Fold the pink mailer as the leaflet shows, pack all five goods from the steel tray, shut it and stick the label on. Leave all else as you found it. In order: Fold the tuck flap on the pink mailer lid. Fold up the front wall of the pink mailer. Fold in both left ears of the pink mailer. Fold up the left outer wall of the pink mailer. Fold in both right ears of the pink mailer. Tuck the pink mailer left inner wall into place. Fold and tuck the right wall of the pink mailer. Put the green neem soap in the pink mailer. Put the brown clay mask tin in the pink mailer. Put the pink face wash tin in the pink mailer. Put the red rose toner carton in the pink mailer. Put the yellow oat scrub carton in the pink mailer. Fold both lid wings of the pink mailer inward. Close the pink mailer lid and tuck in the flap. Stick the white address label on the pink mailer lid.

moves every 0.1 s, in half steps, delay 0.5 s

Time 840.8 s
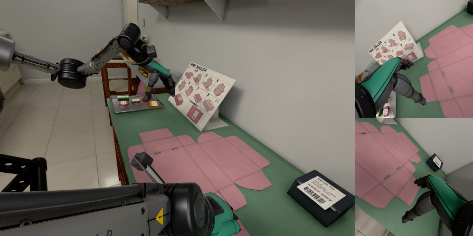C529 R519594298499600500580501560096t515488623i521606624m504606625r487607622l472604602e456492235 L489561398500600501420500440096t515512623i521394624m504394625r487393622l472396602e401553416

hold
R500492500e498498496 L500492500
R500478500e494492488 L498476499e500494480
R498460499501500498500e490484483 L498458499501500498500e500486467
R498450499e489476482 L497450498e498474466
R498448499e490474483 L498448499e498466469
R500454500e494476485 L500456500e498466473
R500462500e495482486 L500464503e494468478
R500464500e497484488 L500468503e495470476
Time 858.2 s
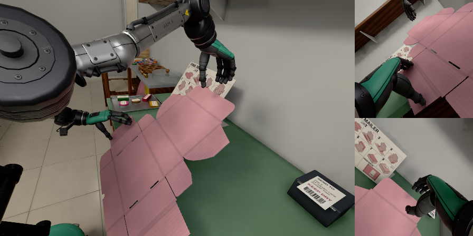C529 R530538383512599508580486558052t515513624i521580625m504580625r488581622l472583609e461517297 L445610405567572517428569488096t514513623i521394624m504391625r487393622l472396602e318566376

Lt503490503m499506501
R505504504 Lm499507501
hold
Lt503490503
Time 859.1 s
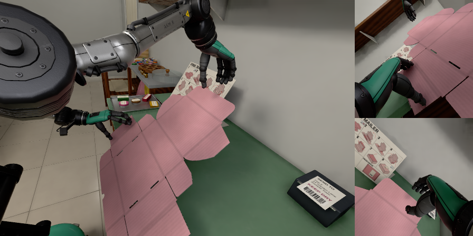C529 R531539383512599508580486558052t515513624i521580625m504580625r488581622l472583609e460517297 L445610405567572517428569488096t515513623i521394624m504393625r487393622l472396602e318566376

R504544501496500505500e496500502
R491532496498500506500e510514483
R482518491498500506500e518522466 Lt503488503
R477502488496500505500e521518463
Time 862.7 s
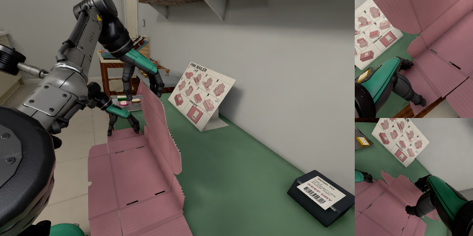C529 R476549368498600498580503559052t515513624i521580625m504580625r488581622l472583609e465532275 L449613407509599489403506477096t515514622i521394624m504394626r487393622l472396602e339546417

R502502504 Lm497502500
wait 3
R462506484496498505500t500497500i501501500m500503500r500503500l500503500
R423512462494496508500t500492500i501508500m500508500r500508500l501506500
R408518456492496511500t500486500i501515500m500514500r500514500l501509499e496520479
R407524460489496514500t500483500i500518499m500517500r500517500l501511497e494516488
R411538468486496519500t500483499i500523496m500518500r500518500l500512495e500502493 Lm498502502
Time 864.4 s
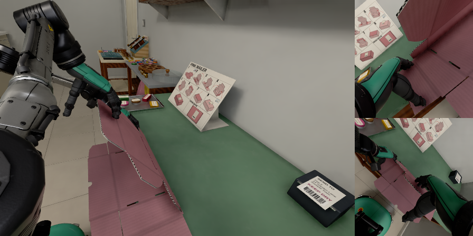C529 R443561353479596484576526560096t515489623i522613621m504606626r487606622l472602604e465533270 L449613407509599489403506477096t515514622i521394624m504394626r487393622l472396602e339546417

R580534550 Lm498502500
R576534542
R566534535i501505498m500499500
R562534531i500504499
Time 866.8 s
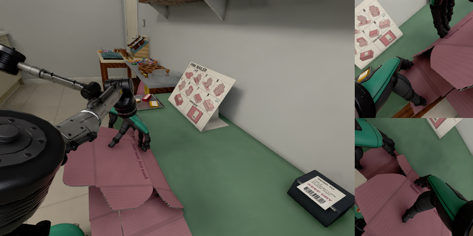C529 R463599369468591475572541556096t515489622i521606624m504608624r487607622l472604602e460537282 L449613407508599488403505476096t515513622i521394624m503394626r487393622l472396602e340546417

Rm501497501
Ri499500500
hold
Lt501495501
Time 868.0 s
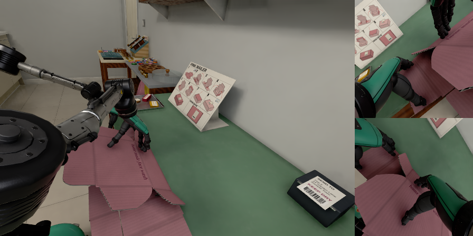C529 R463599369467591474571542556096t515484621i521606624m504607625r487607622l472604602e460537282 L449614407508599488403505476096t516514622i521394624m504394625r487393622l472396602e340546417

R485416446508500489500
R488414443512500484500t500501500 Lm498502501
R491414443513500482500t501503502m500501500
R495410446514500481500
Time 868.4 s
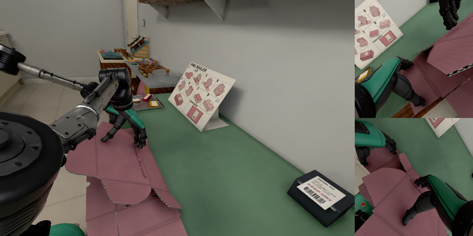C529 R460587363466590473571543556096t514484620i521606624m505604627r487607622l472604602e463534274 L449614407509599488403506476096t515514622i521394624m505394625r487393622l472396602e339546417

R505406456516498479500
R515404466517498478500t500501501 Lm498502500
R515408466518500476500e506458452
R509414462518500476500 Lm498501500
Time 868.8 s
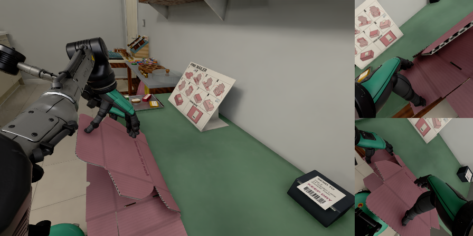C529 R457571352474595480574532558096t514484620i521606624m504606625r487607622l472604602e467530264 L449613407509599488403506476096t515514621i521394624m505394626r487393622l472396602e339546417

R509426472517500478500
R514442488516500479500
R513468500511500486500 Lt503494501
R509490504
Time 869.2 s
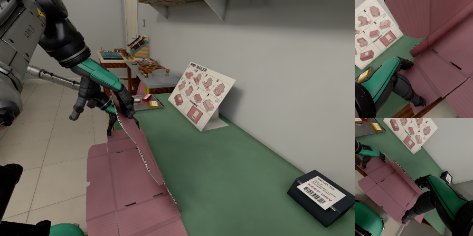C529 R458551342491599493578512562096t515487623i521606624m504607625r487607622l472604602e469523251 L449613407509599488403506476096t515514621i521394624m505394626r487393622l472396602e339546417

hold
R504502505 Lm498502501
hold
hold
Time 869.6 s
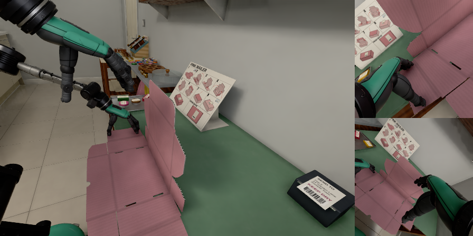C529 R460535336508599507578489562096t515488623i521606624m504607625r487607622l472604602e469517242 L449613407508599488403505476096t514514621i521394624m504394625r487393622l472396602e340546417

R505502504
R506504505
R506504505 Lt504495502
hold
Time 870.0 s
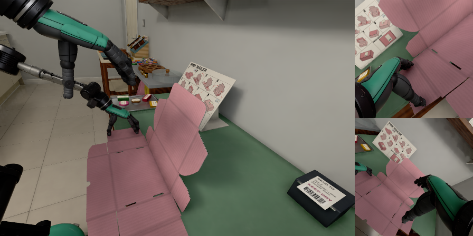C529 R461533336511599509578486561096t515488623i521606624m504607625r487607622l472604602e469516242 L449614407508599488403505476096t515514621i521394624m504394625r487393622l472396602e339546417

hold
hold
Lm498500500
hold
Lt504494501m498499500
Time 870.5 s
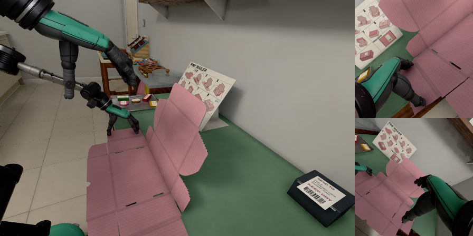C529 R462533336511599509578486561096t515488623i521606624m504607625r487607622l472604602e469516242 L449614407508599488403505476096t515514621i521394624m504394625r487393622l472396602e340546417

Lt504494501
hold
Lm498500501
hold
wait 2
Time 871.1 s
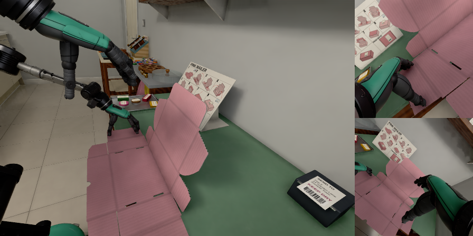C529 R462533336511599509578486561096t515488623i521606624m504607625r487607622l472604602e469516242 L449614407508599488403505477096t515514622i521394624m504394625r487393622l472396602e340546417

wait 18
Lm498500500
hold
hold
hold
hold
hold
Lm498500501
hold
hold
hold
hold
hold
hold
hold
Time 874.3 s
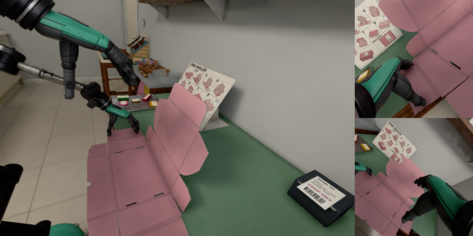C529 R462533336511599509578486561096t515488623i521606624m504607625r487607622l472604602e469516242 L449613407508599488403505477096t515514622i521394624m504394625r487393622l472396602e340545417

hold
hold
hold
hold
hold
hold
hold
hold
hold
hold
hold
hold
Lm499500500
hold
hold
hold
hold
Lm498500501
hold
hold
hold
hold
hold
hold
hold
hold
hold
hold
hold
Lm498500500
hold
hold
hold
hold
hold
hold
Lm498500501
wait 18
Lm498500500
hold
hold
hold
hold
hold
hold
hold
Lm498500501
hold
hold
hold
hold
R529500537498500503500
R556496572495502506500
R567496588492502507500
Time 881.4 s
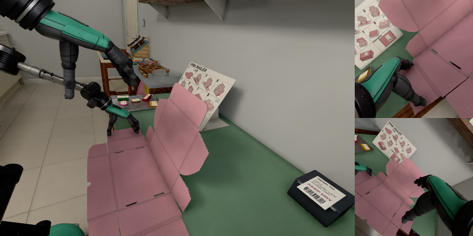C529 R462533336511599509578486561096t515488623i521606624m504607625r487607622l472604602e469516242 L449613407508599488403505477096t515514622i521394624m504394625r487393622l472396602e340545417

R567496588494502508500e511484576
R566496585494500508500
R567494583495500506500
R569498582496502505500
R571504576496502505500
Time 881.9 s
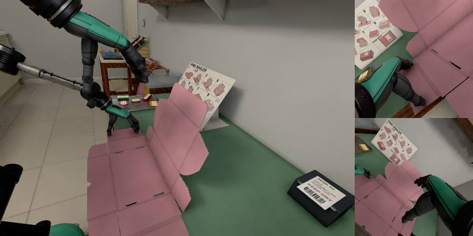C529 R470533348507600505579491561096t515487623i521606624m504607625r487607622l472604602e471516253 L449613407508599488403505477096t515514622i521394624m504394625r487393622l472396602e339546417

R577514563
R583526550 Lm499500500
R570540533
R549552522e496510509
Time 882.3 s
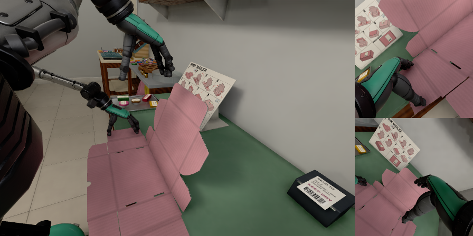C529 R484532365501600501579499561096t515487623i521606624m504607625r487607622l472604602e471512270 L449613407508599489403505477096t515514622i521394624m504394625r487393622l472396602e339546417

R526560512
R505562504
R477550490499500502500
R451532478498500503500
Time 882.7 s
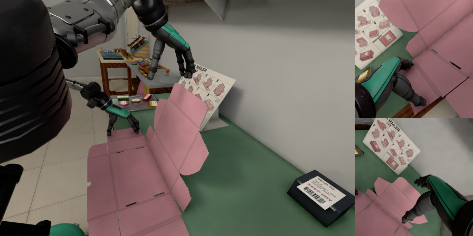C529 R499537376499600499579501561096t515487623i521606624m504607625r487607622l472604602e469512280 L449614407508599488403505477096t515514622i521394624m504394625r487393622l472396602e339546417

R430516470498500503500
R416506465498500503500
R413496462498500503500e504508465
R413494462e503502472
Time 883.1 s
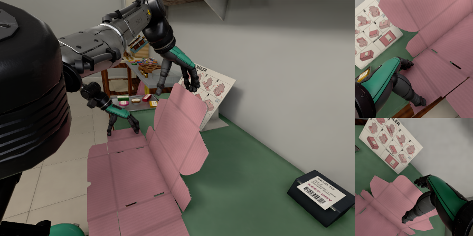C529 R499548376500600499579501561096t515487623i521606624m504607625r487607622l472604602e469516278 L449614407508599488403505476096t515514622i521394624m504394625r487393622l472396602e340546417

R411502465495500506500e502506481 Lm498500501
R410514467492500511500e499512492
R411524468488500513500e496516499
R412530471488500516500e494518505
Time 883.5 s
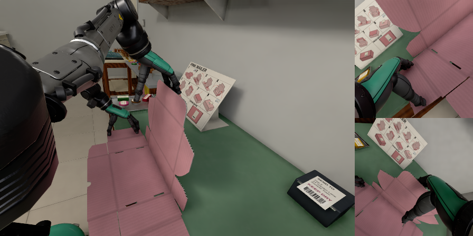C529 R481549368498600499580502561096t515487623i521606624m504607625r487607622l472604602e470520270 L449614407508599488403505476096t515514622i521394624m504394625r487393622l472396602e339546417

R415540476487500518500
R420550480484500521500
R428560483482500524500
R432570487482498524500
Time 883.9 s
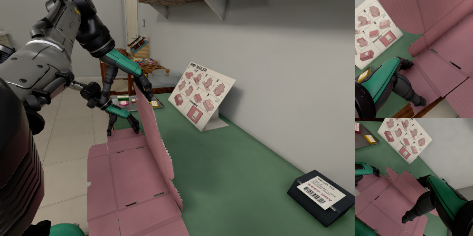C529 R464551360494600496580507560096t515487623i521606624m504607625r487607622l472604602e470522267 L449613407508599488403505476096t515514622i521394624m504394625r487393622l472396602e339546417

R444578491483498522500
R460580497484500521500
R499566514488500516500
R538552533493500510500e495504516
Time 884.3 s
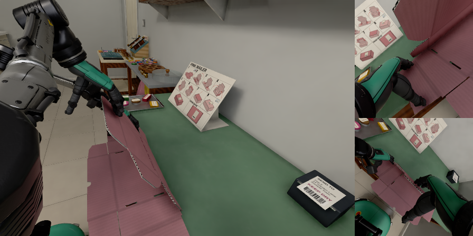C529 R443561353479596485577526558096t515487623i521606624m504607625r487607622l472604602e467529269 L449613407508599489403506476096t515514622i521394624m504394625r487393622l472396602e339546417

R566540545e500494520
R579534547499500502500e499492522
R576532542
R566532535
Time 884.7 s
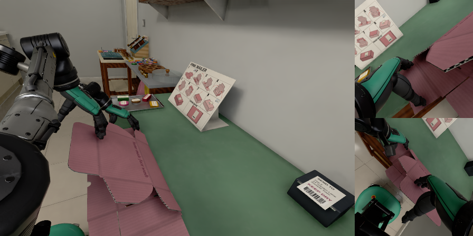C529 R433575351466591475572542555096t515487623i521606624m504606625r487607622l472604602e464536271 L449613407509599489403506477096t515514622i521394624m504394625r487393622l472396602e339546417

R560532530
R560532527t500502500 Lm499499500
R554532525t500502501
R544530521
